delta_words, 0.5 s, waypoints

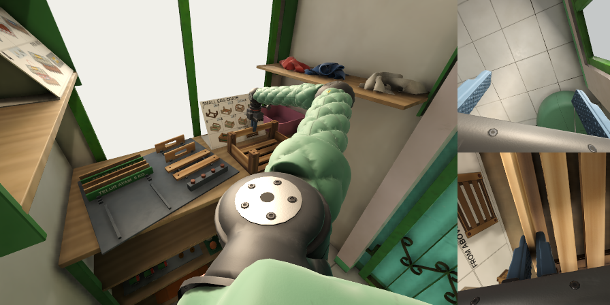R 155 545 1055, 0 100 0, 49 0 -87, 8. L -529 611 -408, -11 98 -14, 7 15 99, 110. Base. Head -72 34. Camera 662, 0 56 83, 100 0 0

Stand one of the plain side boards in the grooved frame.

R down 71 tipaway 0 close 8 L right 0 tipaway 0 B500500500
